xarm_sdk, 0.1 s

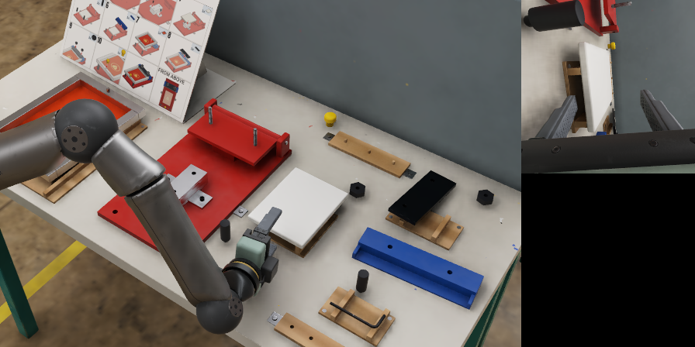R 657 -184 67, 71 68 -17, 14 10 99, 79. Base. Camera 293 -995 1121, 27 65 -71, 92 -38 0
arm.set_servo_cartesian([657.1, -184.2, 66.7, 99.8, -1.3, 133.3])
arm.set_gripper_position(608)
base.move(0.0, 0.0, 0.0)

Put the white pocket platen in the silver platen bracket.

arm.set_servo_cartesian([664.6, -176.5, 64.7, 99.8, -1.3, 133.3])
base.move(0.1, -0.1, 0.0)
